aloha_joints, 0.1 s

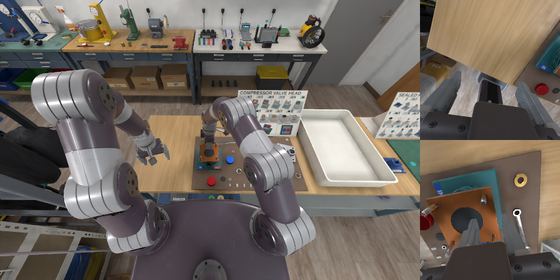R joints -24 52 15 76 0 37 -66, 500 5 119, 1 1 -100, 100 -1 1, 39. L joints 12 17 16 125 0 22 4, 352 250 215, 0 0 -100, 27 -96 0, 94. Torso joints 847. Base. Head 0 55. Camera 16 2 852, 57 0 -82, 0 -100 0
[0.205, 0.294, 0.274, 2.190, 0.004, 0.377, 0.066, 1.00, -0.414, 0.906, 0.263, 1.321, 0.004, 0.638, -1.149, 0.42, 0.847, 0.000, 0.000, 0.000, 0.002, 0.960]

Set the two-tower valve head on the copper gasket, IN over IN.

[0.205, 0.293, 0.274, 2.190, 0.004, 0.378, 0.066, 1.00, -0.415, 0.845, 0.250, 1.348, 0.004, 0.686, -1.148, 0.42, 0.847, 0.000, 0.000, 0.000, 0.000, 0.960]
